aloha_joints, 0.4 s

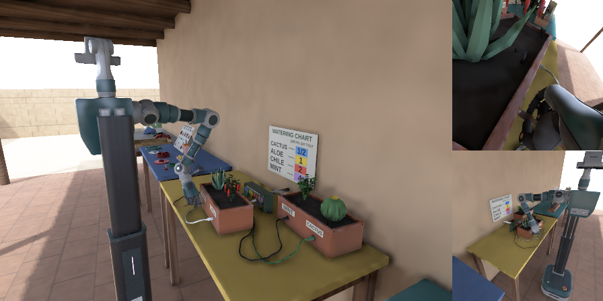R joints 30 85 -110 117 -117 57 58, 12 -388 28, -4 -21 -98, -98 20 -1, 2, tips 17 34 105, 19 58 107, 7 45 63, -10 43 56, -22 41 51. Torso joints 892. Base. Camera -1113 143 626, 82 -52 -23, -54 -84 -1
[0.524, 1.478, -1.921, 2.039, -2.034, 0.988, 1.020, 0.02, 0.017, 0.034, 0.105, 0.019, 0.058, 0.107, 0.007, 0.045, 0.063, -0.010, 0.043, 0.056, -0.022, 0.041, 0.051, 0.892, 0.000, 0.000, 0.000]

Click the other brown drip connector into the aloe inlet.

[0.525, 1.496, -1.917, 2.051, -2.033, 0.992, 1.012, 0.00, 0.019, 0.046, 0.099, 0.021, 0.044, 0.099, 0.007, 0.045, 0.063, -0.010, 0.042, 0.056, -0.021, 0.041, 0.052, 0.892, 0.000, 0.000, 0.000]
